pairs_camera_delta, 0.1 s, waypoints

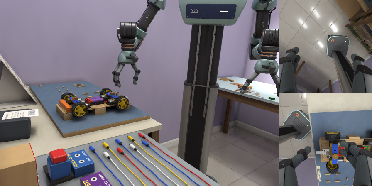R -60 -49 1010, -4 96 26, -82 12 -56, 73, tips 0 -46 145, 12 45 147, -12 44 146. L 537 -3 957, -4 96 27, -96 -11 26, 126, tips 0 75 145, 12 -74 147, -12 -74 147. Base. Camera 379, 4 -96 -27

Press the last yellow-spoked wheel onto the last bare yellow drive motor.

R: position x=+16 y=-28 z=+16 rotation rx=+0.2 ry=+0.1 rz=-0.2 grip=+1 thumb thumb_x=+0 thumb_y=+0 thumb_z=+1 index index_x=+0 index_y=+1 index_z=+0 middle middle_x=+0 middle_y=+1 middle_z=+0 | L: position x=+0 y=+0 z=+0 rotation rx=-0.3 ry=-0.1 rz=+0.1 | base forward=+0 left=+0 turn_left=+0.0
